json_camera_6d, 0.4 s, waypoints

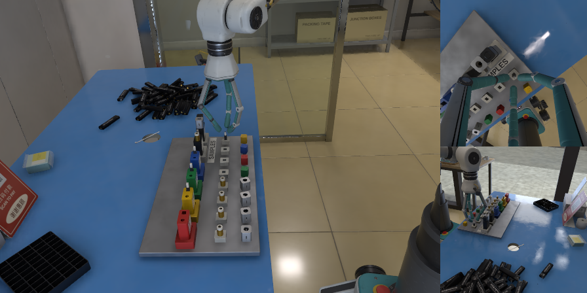R 13 -53 961, 6 84 54, 97 -18 17, 19, tips 0 -16 199, 14 8 199, -14 8 199. Base. Camera 538, -6 -84 -54
{"arm": {"position": [0.013, -0.053, 0.961], "rotation": [-0.242, -0.508, 0.827, 0.968, -0.183, 0.172], "gripper": 0.019, "thumb": [0.000, -0.016, 0.199], "index": [0.014, 0.008, 0.199], "middle": [-0.014, 0.008, 0.199]}, "base": [0.000, 0.000, 0.000]}

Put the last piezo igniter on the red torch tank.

{"arm": {"position": [0.016, -0.053, 0.963], "rotation": [0.131, -0.536, 0.834, 0.989, 0.016, -0.145], "gripper": 0.019, "thumb": [0.000, -0.016, 0.199], "index": [0.013, 0.008, 0.199], "middle": [-0.014, 0.008, 0.199]}, "base": [0.000, 0.000, 0.000]}
